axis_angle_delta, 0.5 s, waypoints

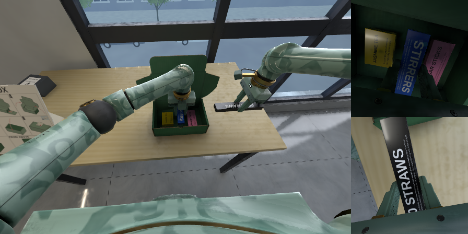R 475 -297 926, 0 17 -99, 100 2 0, 35. L 506 -50 853, 0 1 -100, 0 -100 -1, 32. Base. Camera 149 -5 1335, 57 -3 -82, -6 -100 0

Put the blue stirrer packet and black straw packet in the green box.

right position: 0.0 0.0 0.0; gripper: 3.3
left position: 0.2 0.0 -5.1; rotation: -0.35 -0.89 -0.30 0.3; gripper: 3.0
